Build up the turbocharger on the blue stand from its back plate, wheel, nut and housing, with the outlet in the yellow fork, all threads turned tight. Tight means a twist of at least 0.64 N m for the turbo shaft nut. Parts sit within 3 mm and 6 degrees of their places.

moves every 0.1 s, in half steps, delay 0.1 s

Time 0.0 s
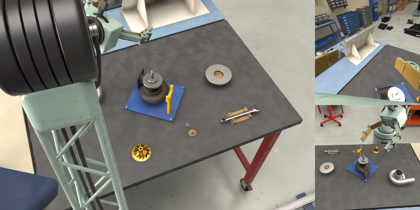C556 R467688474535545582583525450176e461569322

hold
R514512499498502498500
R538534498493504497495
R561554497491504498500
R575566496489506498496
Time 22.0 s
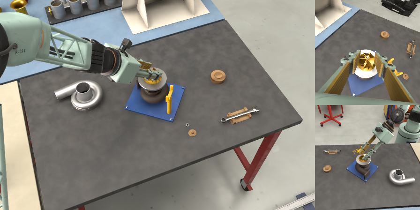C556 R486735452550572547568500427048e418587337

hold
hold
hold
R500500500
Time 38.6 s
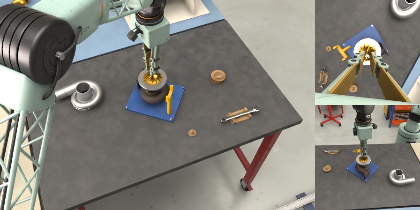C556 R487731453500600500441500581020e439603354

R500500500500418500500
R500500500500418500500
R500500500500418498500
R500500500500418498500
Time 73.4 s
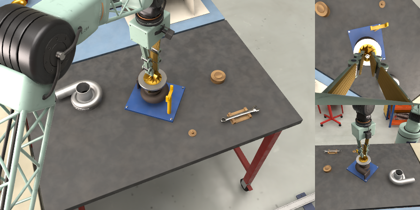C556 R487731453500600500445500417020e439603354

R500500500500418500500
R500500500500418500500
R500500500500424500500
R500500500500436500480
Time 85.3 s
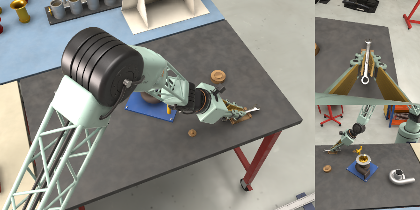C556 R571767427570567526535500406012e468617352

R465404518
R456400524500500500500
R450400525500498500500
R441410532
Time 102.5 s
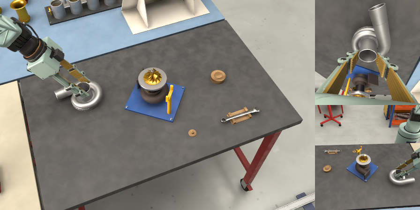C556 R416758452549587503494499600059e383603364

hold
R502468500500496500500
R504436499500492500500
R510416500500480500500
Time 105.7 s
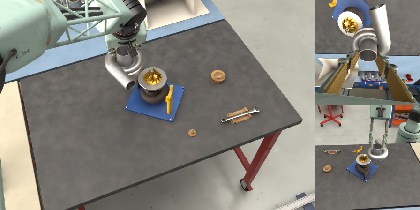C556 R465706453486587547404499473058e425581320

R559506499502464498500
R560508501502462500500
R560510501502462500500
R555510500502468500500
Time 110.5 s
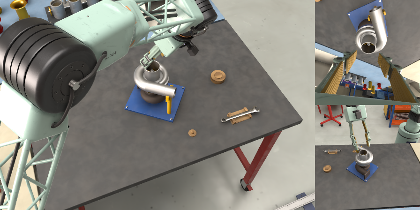C556 R490711450465587535429499430075e451596335

R515412484
R513416487498500502512
R510432490
R507452494
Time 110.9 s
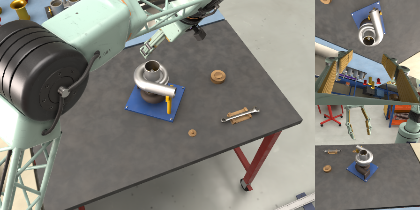C556 R493693447465587535428499430100e450592330

R503476497500498502500
R500494500
hold
hold
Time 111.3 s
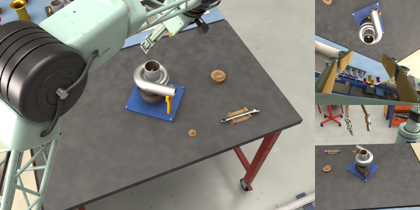C556 R494688446464587535429499430100e449591328

hold
hold
hold
hold
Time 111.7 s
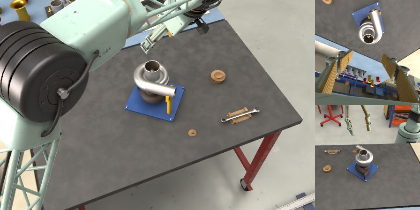C556 R494688446464587535429499430100e450592328

hold
hold
hold
hold
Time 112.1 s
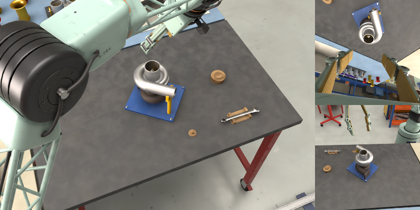C556 R494688446464587535429499430100e450592328

done
